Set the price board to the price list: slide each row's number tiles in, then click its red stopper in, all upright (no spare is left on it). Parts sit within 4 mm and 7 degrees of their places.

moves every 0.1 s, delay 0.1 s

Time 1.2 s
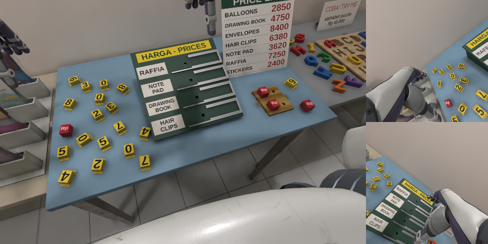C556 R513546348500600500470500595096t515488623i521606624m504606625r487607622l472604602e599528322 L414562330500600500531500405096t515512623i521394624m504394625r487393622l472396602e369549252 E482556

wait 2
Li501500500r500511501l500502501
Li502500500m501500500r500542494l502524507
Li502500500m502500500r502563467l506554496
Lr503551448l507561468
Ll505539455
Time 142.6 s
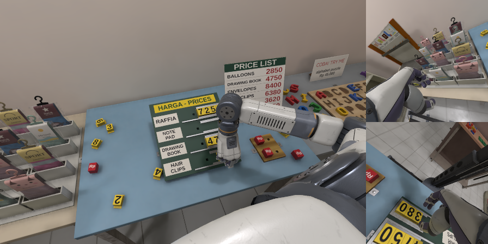C550 R544650337491594533523534409038t515520624i524573625m507573625r490540566l478539560e609591306 L365608271500600500570500429038t515480624i524427625m506427625r490459566l479461559e373554170 E469549

R506493500e503502494
R513487501500501501500e513478501
R526487507498510503500e524460498
R538491514496520506500e528459489
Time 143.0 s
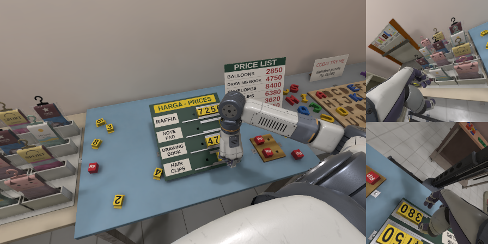C550 R547647337491594533522534409045t515517624i524577625m507577625r490540566l478539560e611590304 L365608271500600500570500429038t515480624i524427625m506427625r490459566l479461559e373554170 E469549

R545495521494530509500e526465482
R544500523492537510500
R542503524492542511500
R541505524492545510500
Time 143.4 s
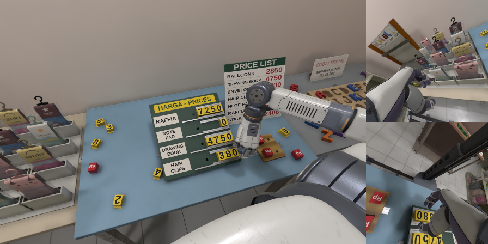C550 R563645344493596528482526405046t515516624i524577625m507577625r490540566l478539560e621577298 L365608271500600500570500429038t515480624i524427625m506427625r490459566l479461559e373554170 E469549

R540506523491546510500
R539507523491547509500
R537508522492549508500
R536508521492549506500
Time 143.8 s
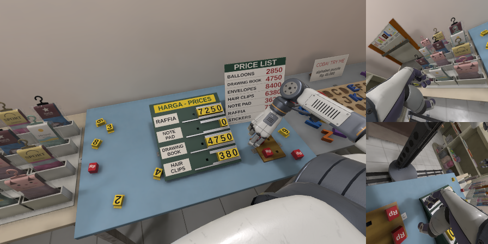C550 R580647353494598520425509435046t515516624i524577625m507577625r490540566l478539560e622585287 L365608271500600500570500429038t515480624i524427625m506427625r490459566l479461559e373554170 E469549

R536508522492549505500
R537508523493549504500
R537509523494548503500
R538509523494548502500e499507490
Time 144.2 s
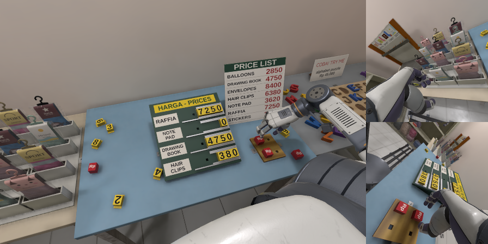C550 R597651363497599510400496507046t515516624i524577625m507577625r490540566l478539560e621593280 L365608271500600500570500429038t515480624i524427625m506427625r490459566l479461559e373554170 E469549

R539510524494546501500e500502494
R540511525495544500500e500500499
R540512525496538500500e499500505
R537512524497531499500
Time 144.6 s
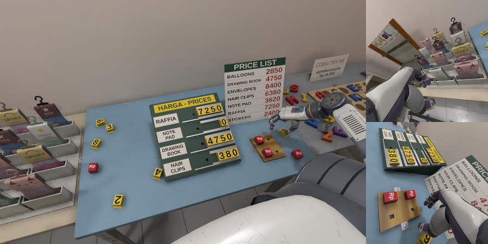C550 R611655370498600503420497560046t515516624i524577625m507577625r490540566l478539560e620594279 L365608271500600500570500429038t515480624i524427625m506427625r490459566l479461559e373554170 E469549

R528512519498520498500
R518510513499510498500
R508506506
hold
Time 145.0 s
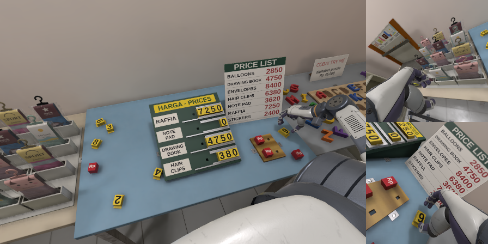C550 R624660377499600500443500582046t515516624i524577625m507577625r490540566l478539560e619594283 L365607271500600500570500429038t515480624i524427625m506427625r490459566l479461559e373554170 E469549

hold
hold
R500505500
R501510500
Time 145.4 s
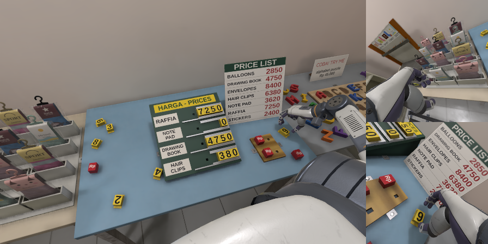C550 R624660378500600500443500582046t515516624i524577625m507577625r490540566l478539560e619594284 L365607271500600500570500429038t515480624i524427625m506427625r490459566l479461559e373554170 E469549

R501515500
R500516500t500502500m500499500
R500514500t501509499i500496500m499496499r500500499l501500499
R500510500t500506500i500495500m500495500r500499500l501500500
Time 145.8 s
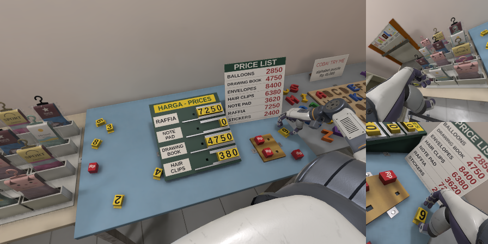C550 R625666378500600500443500582045t515517624i524577625m507577625r490540566l478539560e616597286 L365607271500600500570500429038t515480624i524427625m506427625r490459566l479461559e373554170 E469549

Rt500505500i500495500m500495500r500500501
Rt500503500i500495500m500496500r500500501
R500500500t500501500i500499500m500499500
Rt501514497i499493499m500493498r500500498l500500499
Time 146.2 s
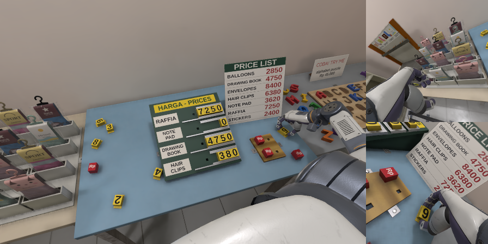C550 R625668378500600500443500582033t515523624i524571626m506571625r490540566l479539560e616597286 L365607271500600500570500429038t515480624i524427625m506427625r490459566l479461559e373554170 E469549

Rt503528491i499487496m499487495r500500497l500500497
R499498500t503533487i498483495m499484494
R495492498t503529489i498484495m499486494r500500497l501500497
R490484495500499500500t503528490m500485495r500500497
R477478488501492500500t503526491i499485496m500486495l501501498
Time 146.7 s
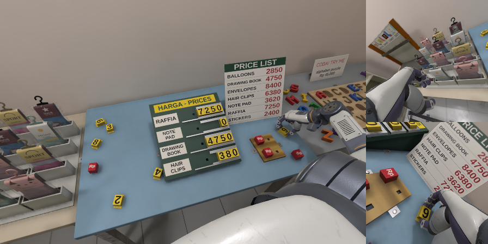C550 R624667377500600500443500582029t515527624i523570625m506570625r490540563l479539557e616597285 L365607271500600500570500429038t515480624i524427625m506427625r490459566l479461559e373554170 E469549

R463475481502483501500t502524492i499486496m500487496r500500497l500501498
R453478476503473501500t502521494i499489498m499489497l500500498e508495481
R451482475504466500500t501518495i499490498m499491497r500501497l500500498e505495489
R451486475505461500500t501516496i499491498m499491497r500501497l500501498e503497496
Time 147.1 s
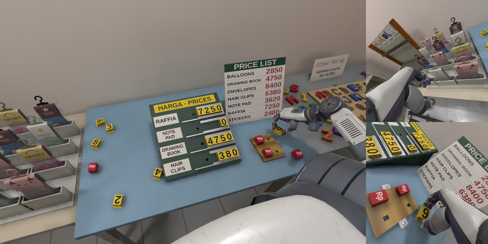C550 R611658371500600503427498568029t515526624i524570625m507570625r490540560l479540554e620595277 L365607271500600500570500429038t515480624i524427625m506427625r490459566l479461559e373554171 E469549

R451488476505458499500t501514497i499492498m500493498e501497502
R452489476506456499500t501513497r500501498l500501499e501496508
R453489477506454498500l500501499
R454492477506454497500r499501499
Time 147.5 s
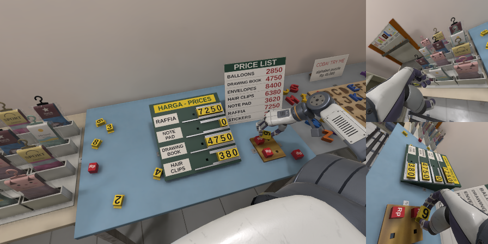C550 R591652362498599510402497517030t515525624i524570625m506570625r490541557l479541552e621593277 L365608271500600500571500429038t515480624i524427625m506427625r490459566l479461559e373554170 E469549

R454492477507454496500t501515496r499502499
R454493477507454495500
R455493477507454493500e499481529
R454493477507454492500t501516496m500492498
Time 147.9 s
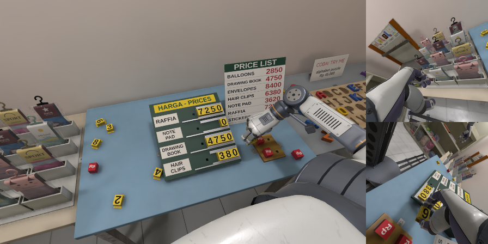C550 R572649353496598518411504455030t515525624i524570625m506570625r490543556l478542551e621589284 L365607271500600500570500429038t515480624i524427625m506427625r490459566l479461559e373554170 E469549

R453494477508454492500i499492498
R453496478508457492500
R452497477507458491500m499492497e475515532
R450500477507460491500e464534528
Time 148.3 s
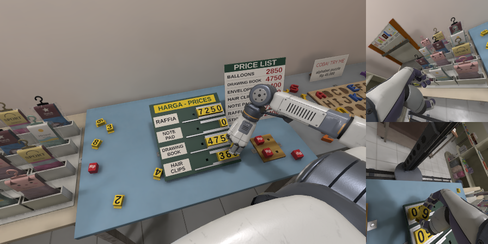C550 R553647344494596526457520412030t515525624i524570625m507570625r490543556l478542551e618583298 L365608271500600500571500429038t515480624i524427625m506427625r490459566l479461559e373554170 E469549

R448505478507463491500
R451513483507469491500e453535525
R459521490505475493500e458524522
R476524498503484495500
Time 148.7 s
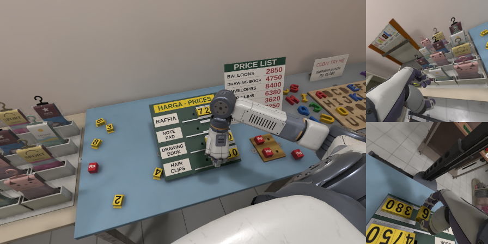C550 R532649336492594532509532406030t515525624i523570625m506570625r490543556l478542551e602597309 L365607271500600500571500429038t515480624i524427625m506427625r490459566l479461559e373554170 E469549

R492522503501493498500
R500513503
hold
hold
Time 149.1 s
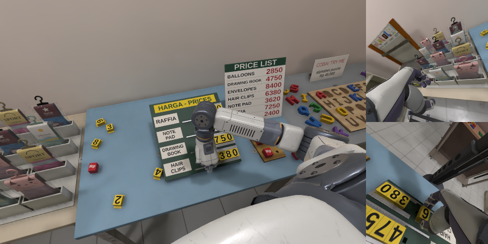C550 R526657336492594533524534409030t515525624i523570625m506570625r490543556l478542551e595602312 L366608271500600500570500429038t515480624i524427625m506427625r490459566l479461559e373554170 E469549

R500500500
hold
R501502501
R502505502
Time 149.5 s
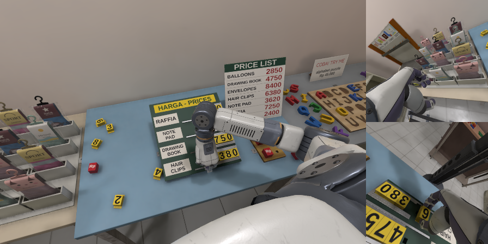C550 R526657336491594533524534409030t515525624i523570625m506570625r490543556l478542551e595602312 L366608271500600500570500429038t515480624i524427625m506427625r490459566l479461559e373554170 E469549

R503508503
R503509503
R504507501
R504504500
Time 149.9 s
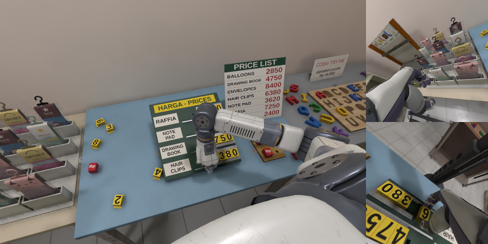C550 R527660337491594533524534409030t515525624i523570625m506570625r490543556l478542551e595602312 L365608271500600500570500429038t515480624i524427625m506427625r490459566l479461559e373554170 E469549

R506502500
R508501502
R511501503t502517495
R513500504500499500500
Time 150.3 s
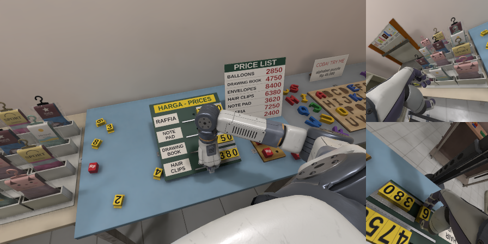C550 R529661337491594533524534409030t515525624i523569625m506569625r490543556l478542551e597601311 L365608271500600500570500429038t515480624i524427625m506427625r490459566l479461559e373554171 E469549

R514500505t502518495i499492498
R514500505500500500500t502519495i499491498m500491498
R511500503t501510498i500495499m500496499
R506500502t500499500i500499500m500499500
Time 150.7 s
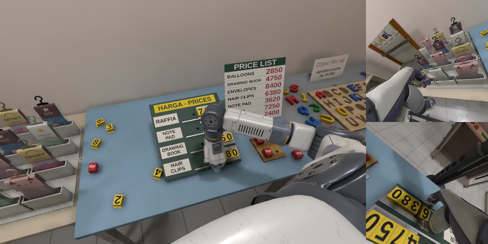C550 R534660339491594533524534409030t515525624i523570625m506570625r490543556l478542551e601597311 L365608271500600500570500429038t515480624i524427625m506427625r490459566l479461559e373554170 E469549

Rt500498500i500502500m500502500
Rt500498500i500503500m500503500
Rt500499500
hold
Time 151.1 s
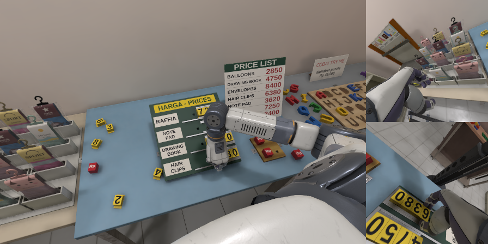C550 R536660339491594533524534409035t515523624i524572625m506572625r490543556l478542551e602596310 L365608271500600500570500429038t515480624i524427625m506427625r490459566l479461559e373554170 E469549

R498497497t500494500i500504500m500504500r500499502l500499501
R495490493i500504500m500504500r500498506l501498505
R483484487499501500500r500499504l500499504
R467483481498502500500r500497504l500499503
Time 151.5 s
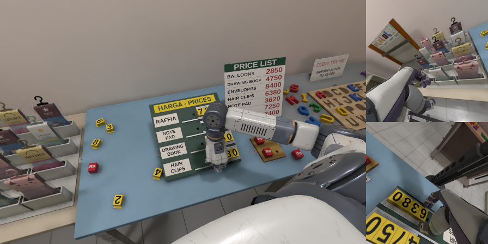C550 R533657337491594533524534409044t515517624i524576625m506576625r490541560l478540555e601597311 L365607271500600500570500429038t515480624i524427625m506427625r490459566l479461559e373554170 E469549

R451487476496503500500r500498504l500500502e465519514
R441491474494505500500e455516522
R437496475492506500500l501500502e450511525
R437500475491507500500r500501502e446513519
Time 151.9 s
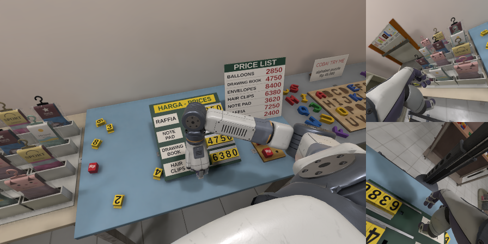C550 R514653328493596527519528406045t515517624i524577625m506577625r490539564l478540557e589602316 L365608271500600500571500429038t515480624i524427625m506427625r490459566l479461559e373554171 E469549

R436501475491507500500l500500502e442515513
R437502476491508499500l500500502e443511510
R437503477491508499500e442510505
R436504477491508499500
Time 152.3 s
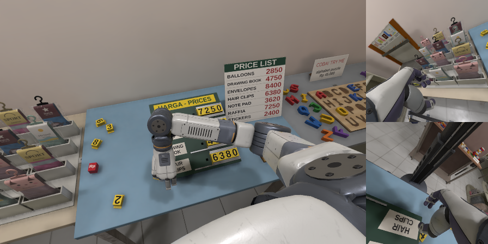C550 R488654318496599516509516402045t515517624i524577625m506577625r490540566l478540559e566608323 L365607271500600500571500429038t515480624i524427625m506427625r490459566l479461559e373554171 E469549

R436506477492507499500
R436506477493507499500
R439507477494506500500
R442507478495505500500e448495493
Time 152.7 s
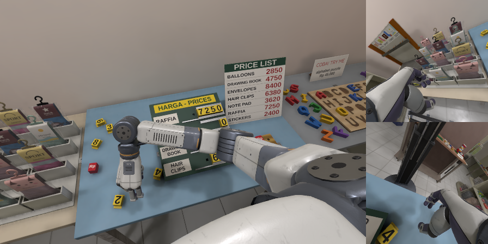C550 R462656308500600505499505400045t515517624i524577625m506577625r490540566l478540559e541612321 L365608271500600500571500429038t515480624i524427625m506427625r490459566l479461559e373554170 E469549

R454509483496503500500e458492495
R469509490498502500500l501499500e472494494
R484507494
R494504497
